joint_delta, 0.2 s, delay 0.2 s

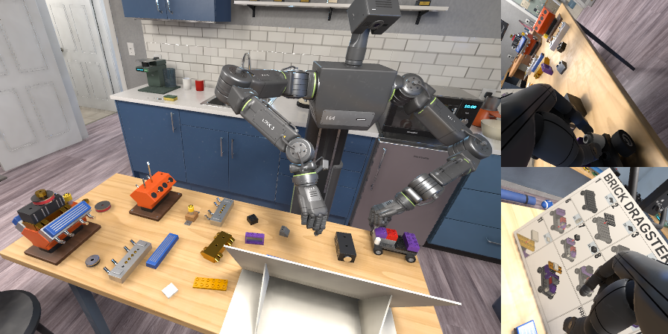R joints 103 48 -123 104 61 -38 54, 563 -181 1042, 0 0 -100, 94 34 0, 18, tips 13 18 105, 13 60 105, 6 36 62, -9 34 55, -18 33 50. L joints 40 49 -71 110 75 -46 -53, 407 88 905, 21 -6 -98, 13 99 -3, 5, tips 13 -26 104, 14 -49 105, 6 -38 53, -9 -35 47, -18 -35 43. Torso joints 841. Base. Camera 1057 -343 1508, -86 -2 -51, -4 100 4

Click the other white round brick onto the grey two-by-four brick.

R500500500499501500499501t500500500m500500500r500500500l501500499 L496497498492500504494495t502488497i501511496m500501501r500499500l500500500 B500500500
